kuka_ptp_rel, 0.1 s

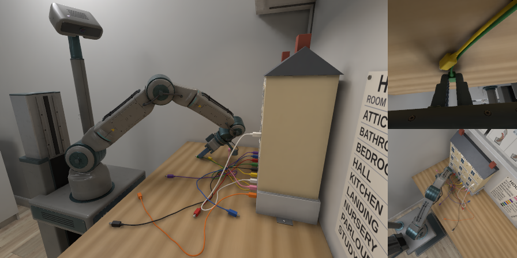R joints -21 46 13 80 17 92 -146, 431 308 900, -71 7 -70, -11 -99 1, 11. Torso joints 435. Base. Camera 680 -521 1268, -31 91 -26, 95 32 -2

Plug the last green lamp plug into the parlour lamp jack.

PTP_REL {A1 0.55, A2 -0.88, A3 0.03, A4 -0.90, A5 0.72, A6 1.09, A7 1.29}
GRIP(0.0)
